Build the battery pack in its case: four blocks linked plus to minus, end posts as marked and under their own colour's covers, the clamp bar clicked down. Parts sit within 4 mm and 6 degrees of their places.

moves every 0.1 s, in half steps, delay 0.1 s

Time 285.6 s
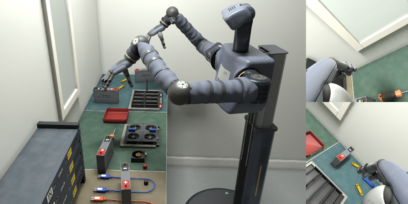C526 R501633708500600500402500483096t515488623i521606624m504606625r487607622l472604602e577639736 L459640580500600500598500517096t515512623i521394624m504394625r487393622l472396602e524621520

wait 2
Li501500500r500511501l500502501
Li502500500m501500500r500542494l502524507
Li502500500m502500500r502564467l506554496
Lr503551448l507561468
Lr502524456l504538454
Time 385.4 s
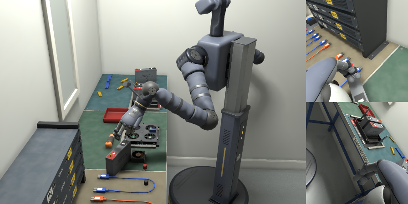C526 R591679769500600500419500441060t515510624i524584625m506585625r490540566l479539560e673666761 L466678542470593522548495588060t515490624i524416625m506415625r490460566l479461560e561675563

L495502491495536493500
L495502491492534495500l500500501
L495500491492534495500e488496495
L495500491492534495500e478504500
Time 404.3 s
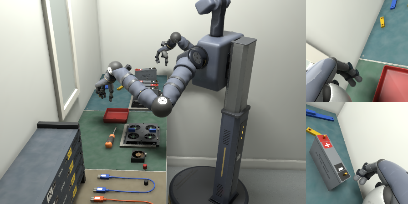C526 R512680773500600500432500573060t515510624i524584625m506585625r490540566l479539560e591678779 L436679627501600500574500433042t515481624i524425626m506425625r490459566l479461559e509657560

R431500503500538500500 L484498476500492500500
R431502505502536502500e428476473 L495500491
R433506505502534502500e436468480
R437510504500532500500e443458486
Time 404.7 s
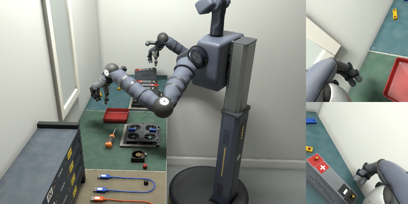C526 R494681774500600500459500591060t515510624i524584625m506585625r490540566l479539560e570672771 L432679621500600501578500438042t515481624i524425626m506425625r490459566l479461559e510657560

R454516501500526500500e460464494
R472524501500516502500e482478500
R488520501500508502500e494490503
R498508502
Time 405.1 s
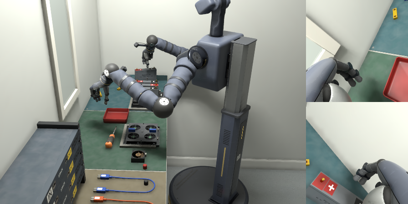C526 R485685774500600500475500597060t515510624i524584625m506585625r490540566l479539560e564666771 L432679620500600500578500438042t515481624i524425626m506425625r490459566l479461559e510657560

hold
hold
hold
R500500500
hold
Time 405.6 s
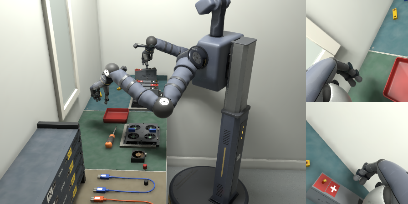C526 R485685774500600500475500597060t515510624i524584625m506585625r490540566l479539560e564666771 L432679621500600500578500438042t515481624i524425626m506425625r490459566l479461559e510657560

L500500500
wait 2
R500510500t500505500i500495500m500495500
R500520500e506500505
R500526500t500505500i500495500m500495500e509498509
R500526500t500504500i500495500m500495500e507498507
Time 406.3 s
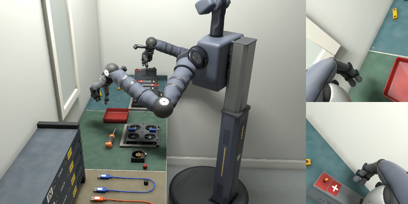C526 R485688774500600500475500597052t515514624i523580625m506580625r490540566l479539560e565666772 L432679621500600500578500438042t515481624i524425626m506425625r490459566l479461559e510657560

R502526500t500504500i500495500m500495500e507500507
R502522500t500504500i500495500m500495500e507500507
R500512500t500504500i500495500m500495500
R500502500t500504500i500495500m500495500
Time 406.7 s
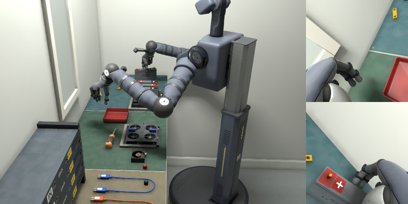C526 R485693774500600500475500597043t515517624i523575625m506575625r490540566l479539560e566666773 L432679621500600500578500438042t515481624i524425626m506425625r490459566l479461559e510657560

Rt500504500i500495500m500495500
Rt500504500i500495500m500495500
R500500500t500504500i500498500m500498500
Rt500505500i500501500m500501500
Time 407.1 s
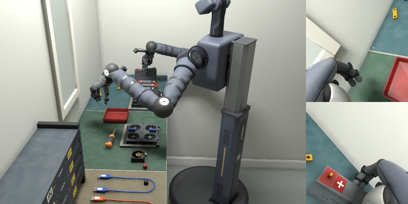C526 R485693774500600500475500597032t515522625i524570626m506570626r490540566l479539560e566666773 L432679621500600500578500438042t515481624i524425626m506425625r490459566l479461559e510657560

Rt500506499i500496499m500497499r500500499
Rt501520494i499488497m500489496r500500497l500500498
Rt503532488i498481494m499482493l501500497
Rt504535485i497479493m499481492r500500497
Rt504536485m499481492r500500497l501501497
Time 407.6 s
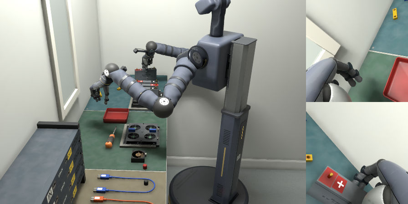C526 R485693774500600500475500597028t515526624i524568625m506568625r490540564l479539557e566666773 L432679621500600500578500438042t515481624i524425626m506425625r490459566l479461559e510657560

Rr500500497
Rr500500497l500500498
Rr500500497l500500498
hold
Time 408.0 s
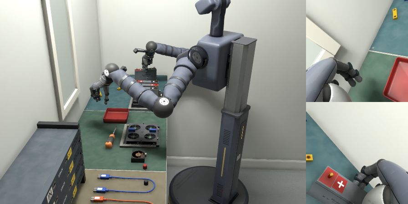C526 R485693774500600500475500597028t515526624i523568625m506569625r490540560l479540555e566666773 L432679621500600500578500438042t515481624i524425626m506425625r490459566l479461559e510657560

Rr500501497l500501498
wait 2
R500478500r500501499l500501498
R500454500
R500418498e486448519
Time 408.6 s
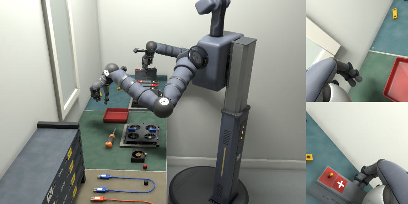C526 R485692774501600500475500597028t515526624i523568625m506568625r490541557l478541552e566665773 L432679621500600500578500438042t515481624i524425626m506425625r490459566l479461559e510657560

R501388494500496502500r499501499e482430522
R503380488500490500500e482434516
R502392478500484500500e488430519
R501418468502476500500e498430524
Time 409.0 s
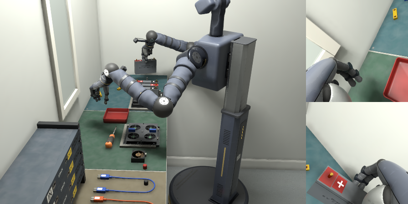C526 R485671772500600500470500595028t515526624i523568625m506568625r490542556l478542551e562650777 L432679621500600500578500438042t515481624i524425626m506425625r490459566l479461559e510657560

R502442462500468500500e508438525
R502468458500464500500e514448523
R502482456500464500500e518458522
R504492456498464500500e513478513
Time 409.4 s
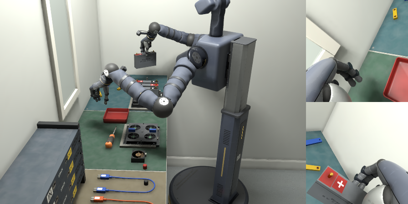C526 R485661765500600500451500587028t515526624i523568625m506568625r490542556l478542551e564641781 L432679621500600500578500438042t515481624i524425626m506425625r490459566l479461559e510657560

R502492456500464500500e511496509
R502492456500462500500e506500505
R503492454500462500500e504502502
R503490454500464502500e504502502
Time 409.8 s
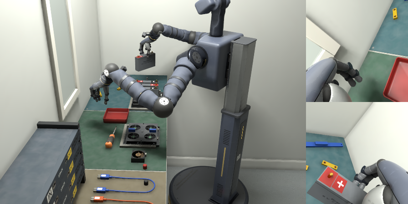C526 R485662756501600500428500570028t515526624i523568625m506568625r490542556l478542551e566639783 L432679621500600500578500438042t515481624i524425626m506425625r490459566l479461559e510657560

R503490454498464500500e504504502
R502490456500462500500e504504502
R500492456500462500500e502498502
R502492456500464500500
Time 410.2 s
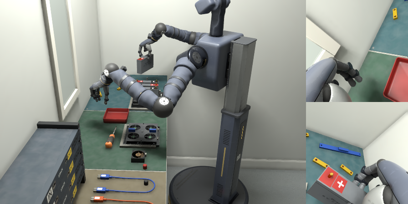C526 R485661746500600500411500546028t515526624i523568625m506568625r490542556l478542551e566640783 L432679621500600500578500438042t515481624i524425626m506425625r490459566l479461559e510657560

R502490456500464500500
R503490454498462502500
R503492454498462502500
R502494456500464500500
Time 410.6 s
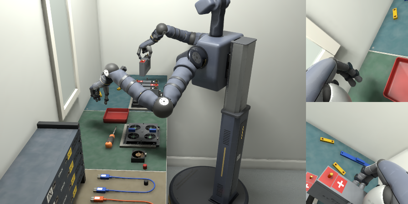C526 R485661735500600500401500515028t515526624i523568625m506568625r490542556l478542551e566641783 L432679621500600500578500438042t515481624i524425626m506425625r490459566l479461559e510657560

R502492456500464500500
R502492456500464500500
R502492456500464500500
R502492456500462500500
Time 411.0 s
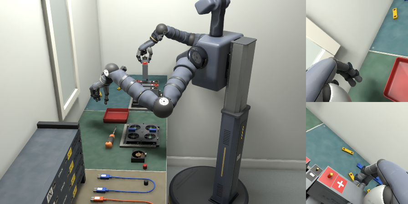C526 R485661726500600500400500491028t515526624i523568625m506568625r490542556l478542551e564642781 L432679621500600500578500438042t515481624i524425626m506425625r490459566l479461559e510657560

R503490454498462502500
R502490456498464500500t502536485r500501500
R502492456500464500500e483496486
R502492456500462502500e483496486
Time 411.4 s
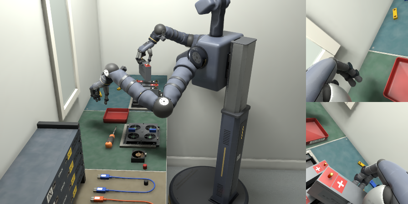C526 R486661715501600500408501460028t515526624i523568625m506568625r490542556l478542551e560642778 L432679621500600500578500438042t515481624i524425626m506425625r490459566l479461559e510657560

R504492456500462500500e480498482
R504492456500464500500e480502480
R503492454500464500500e478500478
R503492454500464500500e476498476
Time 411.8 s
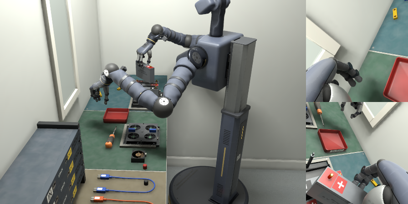C526 R486661707500600500422500438028t514526624i523568625m506568625r490543556l478542551e556643774 L432679621500600500578500438042t515481624i524425626m506425625r490459566l479461559e510657560

R502492456500464500500e477500474
R502492456498462500500e477502472
R502492456498462500500e475498469
R502492456500464500500e473492467
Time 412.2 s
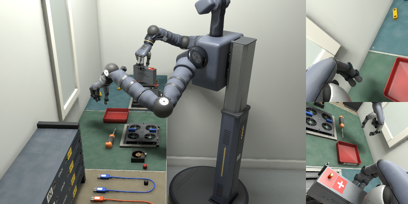C526 R486661696501600500446500416028t514526624i523568625m506568625r490543556l478542551e550643766 L432679621500600500578500438042t515481624i524425626m506425625r490459566l479461559e510657560

R502492456500464500500e475484469
R504492456500462500500e478468476
R504492456500462502500e476454476
R502494458500466502500e478458474
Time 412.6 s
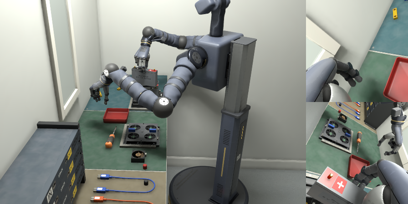C526 R486661687501600500468500405028t514526624i523568625m506568625r490543556l478542551e545640761 L432679621500600500578500438042t515481624i524425626m506425625r490459566l479461559e510657560

R502500462500468500500e479466470
R503520470500474500500e486476479
R502542478500482500500t504536485e495488489
R503564490e502490502
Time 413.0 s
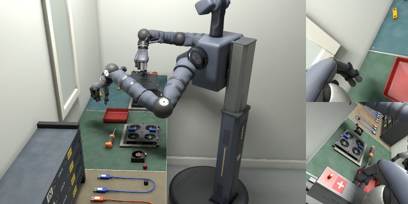C526 R486664679500600500492500400028t514526624i523568625m506569625r490543556l478542551e541633756 L432679620500600500578500438042t515481624i524425626m506425625r490459566l479461559e510658560

R502576498e502500504
R502564504e504518504
R502540502e504522502
R502514500e500506500
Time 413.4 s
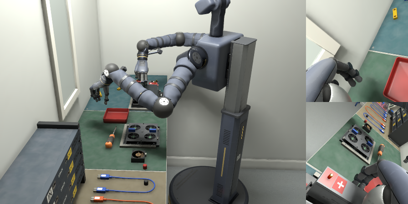C526 R486681678501600500496500400028t514526624i523568625m506568625r490543556l478542551e541634756 L432679621500600500578500438042t515481624i524425626m506425625r490459566l479461559e510657560

R504498498e500500500
Re500498500
hold
hold
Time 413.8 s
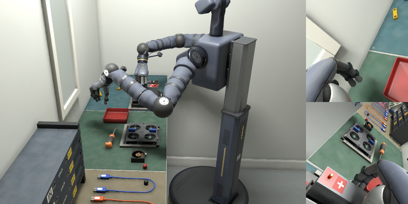C526 R486683677500600500496500400028t514526624i523568625m506568625r490543556l478542551e542636756 L432679621500600500578500438042t515481624i524425626m506425625r490459566l479461559e510657560

hold
hold
R504490500
hold
hold
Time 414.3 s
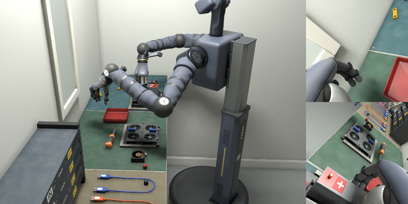C526 R486683678500600500496500400028t514526624i523568625m506568625r490543556l478542551e542636756 L432679621500600500578500438042t515481624i524425626m506425625r490459566l479461559e510657560

hold
R504492498500498500500
R506496499t505536485i499480494
R506506499e502502502
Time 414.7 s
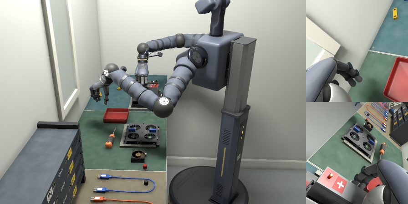C526 R487683678500600500496500400028t514526624i523568625m506568625r490543556l478542551e542636756 L432679621500600500578500438042t515481624i524425626m506425625r490459566l479461559e510657560

R504516500502500502500e502506502
R502520500e500506500
R502522500500500500500e500512498
R500524502e500512498
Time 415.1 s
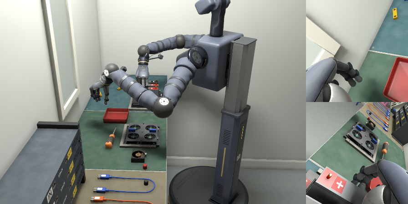C526 R487687677500600501497501400028t516525624i525568626m507568625r490543556l478542551e542638756 L432679621500600500578500438042t515481624i524425626m506425625r490459566l479461559e510657560

R502522500e500510498
R504508498e500508498
Re498500498
hold
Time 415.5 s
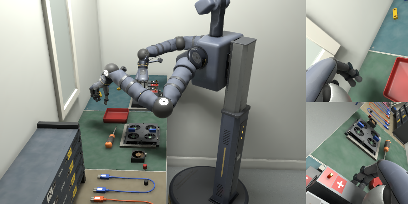C526 R487692677500600500496500400028t516525624i525568625m506568625r490543556l478542551e542641756 L432679621500600500578500438042t515481624i524425626m506425625r490459566l479461559e510657560

hold
R506504499t503528490i497485496m500486495
Rt501510498i499495499m500495499
Rt500499500i500501500m500501500
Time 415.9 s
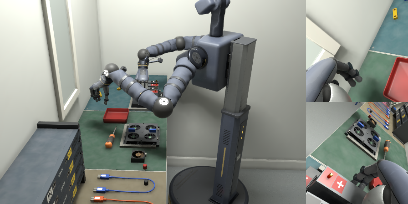C526 R487692677500600500496500400028t516525624i525568626m506568625r490543556l478542551e542641756 L432679621500600500578500438042t515481624i524425626m506425625r490459566l479461559e510657560

R504502500t500498500i500502500m500502500
Rt500498500i500503500m500504500
Rt500497500i500504500m500505500
Rt499496500i500504500m501506500r500499502l500498504
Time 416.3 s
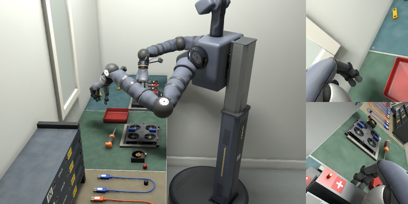C526 R487692677500600500496500400032t516523625i525570626m505569625r490543556l478542551e542641756 L432679621500600500578500438042t515481624i524425626m506425625r490459566l479461559e510657560

Ri499504500m501506500r500498506l500499503
Rm502505500r500499504l501498506
Rl501500503
Ri498502500m502505501r500500502l500500503
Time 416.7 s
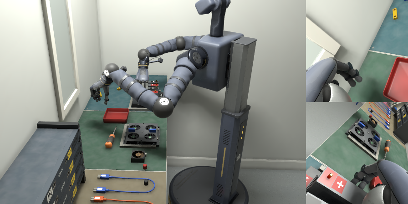C526 R487692678500600501496501400036t515522624i525573626m505573625r490541561l478540556e542640756 L432679621500600500578500438042t515481624i524425626m506425625r490459566l479461559e510657560

Rt499496500i498502499l500500502 L500500500
Rm502505501r500500502
R502500498t499493500i498505500m503508501r500500502
R502482498t499492500i498506500m503509500r500500502l501500501
R500462500500500500500t499492500i498507500r500500502
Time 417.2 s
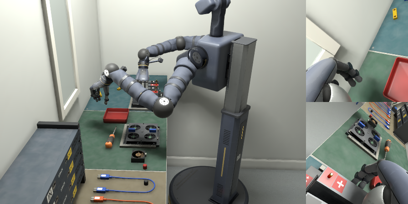C526 R487692678500600501496501400039t515521624i524574625m506576625r490541564l478540558e542640756 L432679621500600500578500438042t515481624i524425626m506425625r490459566l479461559e510657560

R497448508500506500500t500494500m503506500
R492444519500514500500r500499501l500499501e506460519
R486462537500522500500t501502501i501499501m499496501r500499501
R481484550500528500500t501504500i501496501m498493500
